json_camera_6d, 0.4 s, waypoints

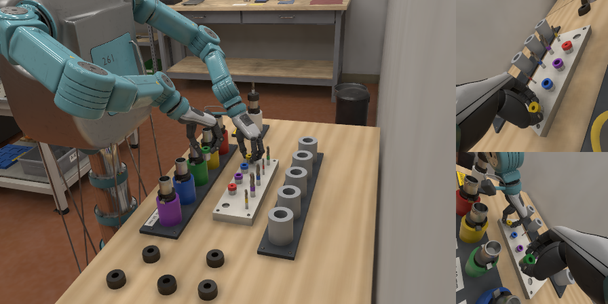R -64 -9 1183, 7 88 47, 97 -17 16, 19, tips 16 31 124, 23 64 125, 6 65 125. L 69 14 1352, 7 88 47, -70 -30 65, 19, tips 15 -29 124, 23 -63 125, 7 -64 125. Base. Camera 702, -6 -88 -47
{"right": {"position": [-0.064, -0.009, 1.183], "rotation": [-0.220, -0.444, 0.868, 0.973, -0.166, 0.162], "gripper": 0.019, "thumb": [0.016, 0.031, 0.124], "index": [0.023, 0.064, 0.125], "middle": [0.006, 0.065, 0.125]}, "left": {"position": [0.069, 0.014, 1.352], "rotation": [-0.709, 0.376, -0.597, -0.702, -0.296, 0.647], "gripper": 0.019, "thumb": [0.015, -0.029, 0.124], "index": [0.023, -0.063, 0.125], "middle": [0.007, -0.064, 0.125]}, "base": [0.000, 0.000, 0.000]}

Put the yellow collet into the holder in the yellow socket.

{"right": {"position": [-0.098, -0.060, 1.224], "rotation": [-0.274, -0.440, 0.855, 0.959, -0.188, 0.210], "gripper": 0.004, "thumb": [0.016, 0.039, 0.122], "index": [0.023, 0.061, 0.124], "middle": [0.006, 0.060, 0.123]}, "left": {"position": [0.068, 0.015, 1.353], "rotation": [-0.709, 0.376, -0.597, -0.702, -0.296, 0.648], "gripper": 0.004, "thumb": [0.015, -0.036, 0.123], "index": [0.023, -0.060, 0.124], "middle": [0.006, -0.061, 0.124]}, "base": [0.000, 0.000, 0.000]}
